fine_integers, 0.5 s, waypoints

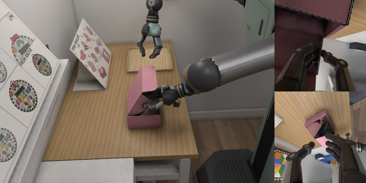R 554 -146 257, 16 37 -91, -90 44 2, 30, tips 0 -25 145, 23 23 147, 0 23 147, -23 23 146. L 578 76 134, 92 -3 -39, -4 99 -15, 0, tips 0 8 144, 23 -5 145, 0 -6 146, -23 -6 146. Base. Camera 573 989 890, 3 -80 -60, -100 0 -6
55386,-14554,25735,-14722,23581,3334,2975,0,-2483,14509,2303,2262,14692,0,2262,14661,-2303,2270,14633,57787,7644,13432,-1392,19720,-1282,0,0,833,14405,2303,-544,14498,0,-578,14611,-2303,-632,14641,0,0,0

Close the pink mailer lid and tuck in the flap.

58724,-4143,25458,-21107,22490,1773,3038,0,-2483,14531,2303,2269,14687,0,2252,14662,-2303,2277,14628,57863,7717,13194,-1376,19787,-1242,0,0,-2069,12602,2303,1256,13543,0,1161,13727,-2303,972,13778,56,-29,-3
